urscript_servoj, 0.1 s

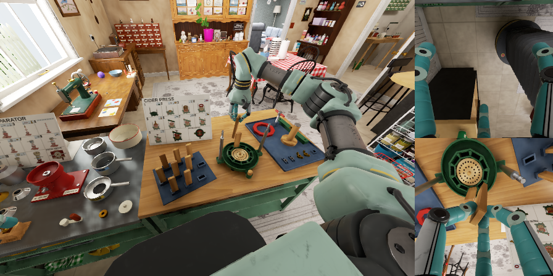R joints 94 49 -83 80 -133 126 126, 553 -356 290, 0 1 -100, 75 66 0, 7, tips 0 -20 148, 6 3 146, -7 3 147. L joints 102 80 -69 131 -126 148 -73, 294 378 363, 0 0 -100, 36 -93 0, 142, tips 0 82 147, 71 -41 147, -71 -41 147. Torso joints 429. Base. Head -22 43. Camera 102 -31 669, 68 -27 -69, -37 -93 0
servoj([1.6425, 0.8591, -1.4405, 1.4008, -2.3211, 2.1918, 2.2019]) # right
rq_move(243) # right
set_thumb([0.000, -0.020, 0.148]) # right
set_index([0.006, 0.003, 0.146]) # right
set_middle([-0.007, 0.003, 0.147]) # right
servoj([1.7838, 1.3984, -1.2100, 2.2855, -2.1983, 2.5829, -1.2789]) # left
rq_move(0) # left
set_thumb([0.000, 0.082, 0.147]) # left
set_index([0.071, -0.041, 0.147]) # left
set_middle([-0.071, -0.041, 0.147]) # left
set_torso([0.429])
set_base([0.000, 0.000, 0.0000])
set_head([-0.3773, 0.7532])

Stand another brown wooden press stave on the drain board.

servoj([1.6388, 0.8102, -1.4231, 1.2721, -2.3624, 2.2023, 2.3474]) # right
rq_move(255) # right
set_thumb([0.000, -0.009, 0.143]) # right
set_index([-0.002, -0.003, 0.141]) # right
set_middle([0.001, -0.003, 0.143]) # right
servoj([1.7848, 1.3994, -1.2091, 2.2874, -2.1971, 2.5836, -1.2783]) # left
set_base([0.000, 0.000, 0.0001])
